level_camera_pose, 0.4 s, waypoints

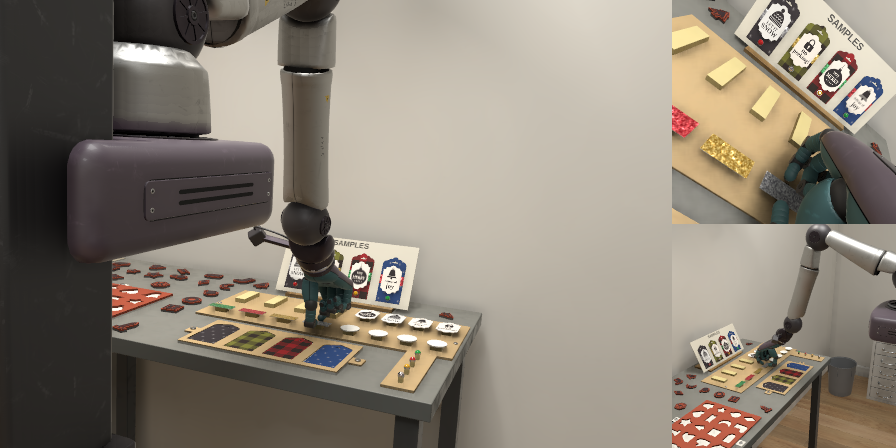R -12 345 1065, 0 100 0, 36 0 93, 11, tips 17 29 106, 18 66 108, 6 43 74, -10 40 66, -22 39 60. Base. Camera 348, 1 15 99, 100 -6 0
R497586516500600500536500593011t500500500i500500500m500500500r500500500l500500500 B500500500

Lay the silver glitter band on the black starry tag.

R497586516500600501536499593004t500504499i500494499m500500497r500500497l500500497
